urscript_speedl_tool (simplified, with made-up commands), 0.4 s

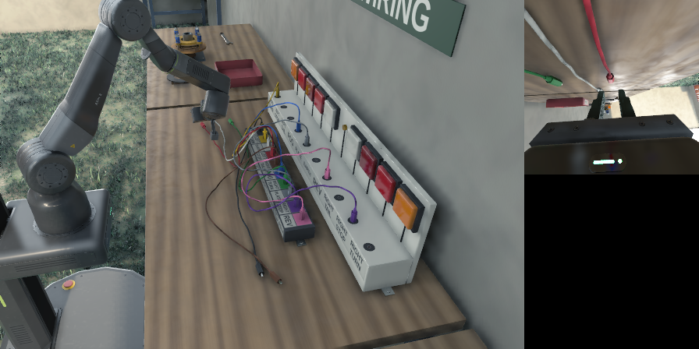R -213 694 1338, -31 58 76, -92 0 -38, 24. Base. Camera 1520, 0 58 82, 100 0 0

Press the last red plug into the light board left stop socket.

speedl(in_tool([0.044, 0.001, 0.046, -0.01, 0.00, 0.00]), a=5)
rq_move(198)
set_base([0.000, 0.000, 0.000])
